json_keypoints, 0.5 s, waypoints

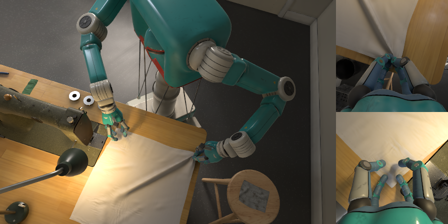R 383 248 777, 1 55 -84, 68 -61 -39, 36, tips 0 -27 123, 27 0 123, 0 23 122, -23 0 122. L 143 479 792, 52 -27 -81, 19 -89 41, 0, tips 0 0 121, 5 0 125, 0 -7 122, -7 0 122. Camera 414 576 1643, -28 -34 -90, -88 47 9
{"right": {"points": [382.5, 182.4, 877.8, 364.1, 265.3, 788.5, 402.7, 230.7, 766.3], "thumb": [0.0, -27.1, 123.1], "index": [27.1, 0.0, 123.2], "middle": [0.0, 22.7, 121.5], "ring": [-22.9, 0.0, 121.6]}, "left": {"points": [80.4, 511.4, 889.6, 144.5, 470.4, 796.4, 140.8, 488.2, 788.1], "thumb": [0.0, 0.1, 121.5], "index": [5.3, 0.0, 125.3], "middle": [0.0, -7.5, 122.1], "ring": [-7.4, 0.0, 122.0]}}

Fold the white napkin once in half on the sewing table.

{"right": {"points": [382.6, 177.8, 869.6, 369.2, 255.9, 777.3, 397.4, 230.5, 760.9], "thumb": [0.0, -17.2, 123.1], "index": [17.7, 0.0, 123.2], "middle": [0.0, 16.5, 123.3], "ring": [-16.7, 0.0, 123.3]}, "left": {"points": [84.9, 507.8, 889.6, 149.0, 466.7, 796.4, 145.3, 484.5, 788.1], "thumb": [0.0, -28.8, 94.1], "index": [-37.7, 0.0, 73.8], "middle": [0.0, 31.3, 79.3], "ring": [32.5, 0.0, 79.8]}}
